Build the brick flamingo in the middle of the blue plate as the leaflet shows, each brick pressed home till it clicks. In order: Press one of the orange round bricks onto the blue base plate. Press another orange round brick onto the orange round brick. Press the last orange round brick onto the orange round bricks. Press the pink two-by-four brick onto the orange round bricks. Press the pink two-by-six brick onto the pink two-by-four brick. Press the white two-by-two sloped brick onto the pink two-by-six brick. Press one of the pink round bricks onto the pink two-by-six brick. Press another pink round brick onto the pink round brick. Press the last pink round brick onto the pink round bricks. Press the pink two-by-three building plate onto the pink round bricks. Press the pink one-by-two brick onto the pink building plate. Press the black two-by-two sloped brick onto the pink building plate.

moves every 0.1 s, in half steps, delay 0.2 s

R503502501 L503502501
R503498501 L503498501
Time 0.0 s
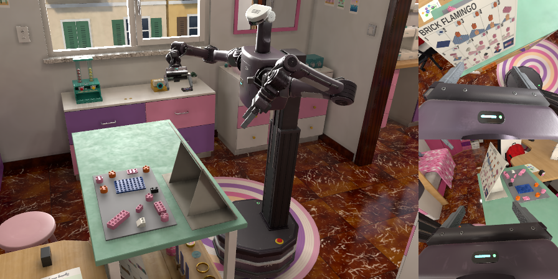C527 R465665713523544413403502475110e504652825 L537662602443582499513511599110e642636624

R503486501e497484499 L503488501e498482496
R503472501e497468499 L503474501e498468496
R501462502e496460497 L503462501e497458495
R503452501e495458496 L503452501e496452493
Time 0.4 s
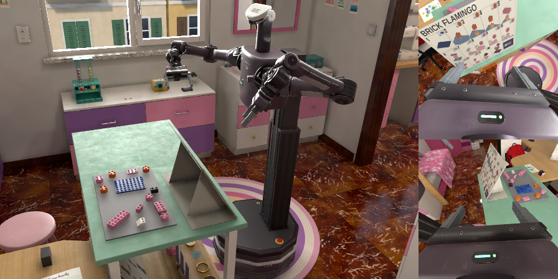C527 R465662713523544413403502475110e504649826 L537658602444583499513511599110e642633624

R503450501e496454497 L501450502e496450493
R503460501e497458499 L501460502e497454495
R501468502e497464499 L503468501e498460496
R503466501e496464497 L503468501e498462496
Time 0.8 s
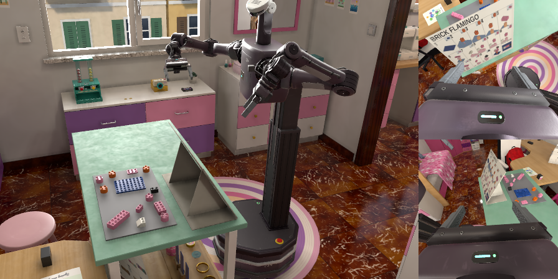C527 R465652713523545413403502476110e503642825 L537649602443582499513511599110e642626624

R503464501e496462497 L503464501e498460496
R503466501e497462499 L503466501e498460496
R503470501e499466498 L502470499e498464496
R503472501e499468498 L502472499e498466496
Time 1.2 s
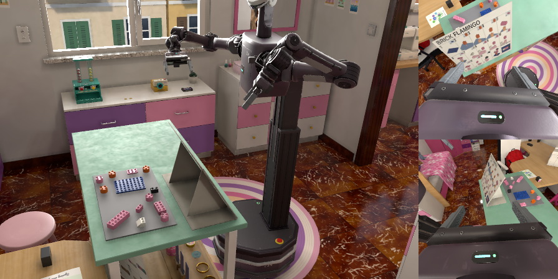C527 R465643713523545413403502476110e503632825 L537640602443582499513511599110e642616624

R503474501e498470496 L503474501e498468496
R503468501e498466496 L503470501e498462496
R503464501e499458498 L503466501e499456498
R501470502e500458500 L503470501e500458500
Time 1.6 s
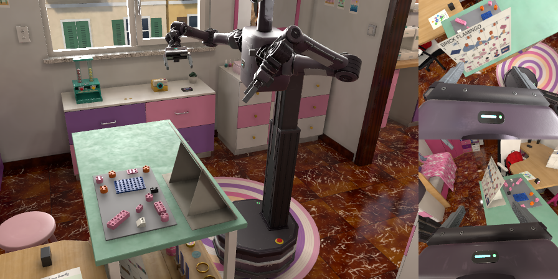C527 R465637713523544413403502475110e503625825 L537633602443582499513511599110e642609624

R501482502e500470500 L504482503e500470500
R503492501
R503500501
L502500499
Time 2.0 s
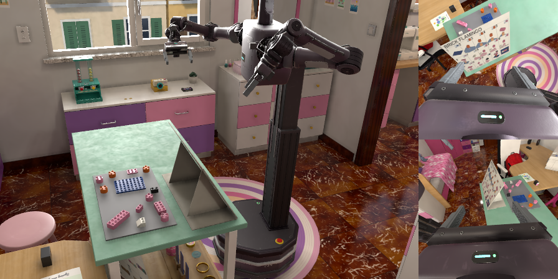C527 R465632713523544413403502475110e504618826 L538628602444583499513511599110e642603625

hold
hold
B501501501
B504506509
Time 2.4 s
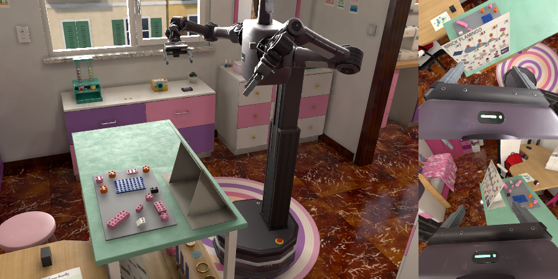C527 R465632713523544413403502475110e504618826 L537628602444583499513511599110e642603624

B509514521
B514522533
B518530545
B522537555
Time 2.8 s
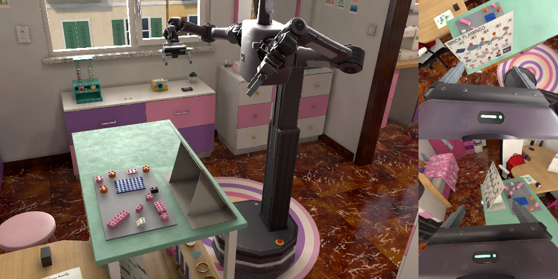C527 R464632705526544414404502471110e499618820 L541628597444582496509512599110e644603623

B526543563
B528547569
B529550573
B529551574
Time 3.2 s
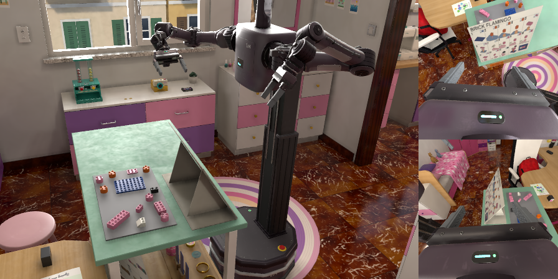C527 R462632658544544422412502452110e472619776 L560628568446583485489511599110e656603615

B528550574
L505502502 B527548571
B526545566
B524540558
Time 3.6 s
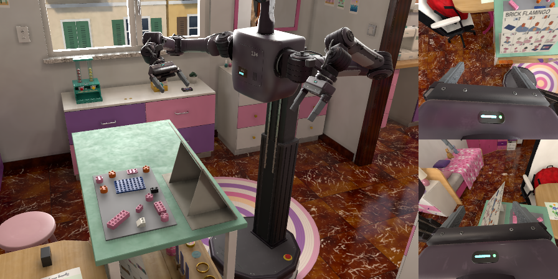C527 R472633605560545434425503434110e456618728 L587630539450583474467510594110e670604612

B519533548
B514525536
B509517524
B505507514
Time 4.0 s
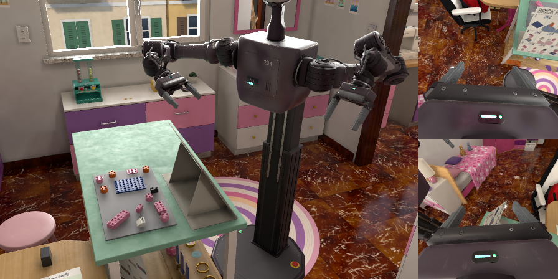C527 R486632576569545444436502423110e452617697 L611628528454582464451510587110e680606614

hold
hold
L481500515
Le506494477
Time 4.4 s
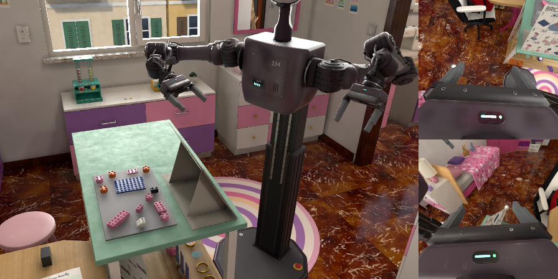C527 R488632571571545445438502422110e452617690 L614628525455582464450510586110e682604610

hold
hold
hold
hold
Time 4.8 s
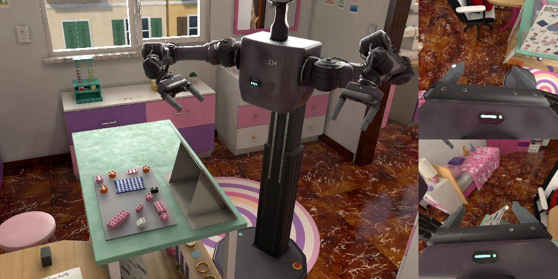C527 R487632572571545445438502422110e451617690 L613628527456582464450511586110e682605610

hold
R496504509500502500460 L499500507500500500500
R480522509502512504460
R459540508506524506460
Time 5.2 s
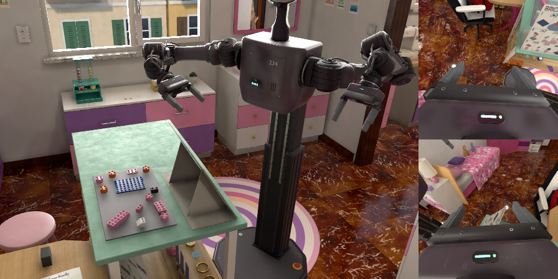C527 R488632572570545445438502422110e451617690 L614628527456582464450510586110e682605610

R442552511506530506500
R436558512506532506500
R436560512508534507460
R438558511508536507470
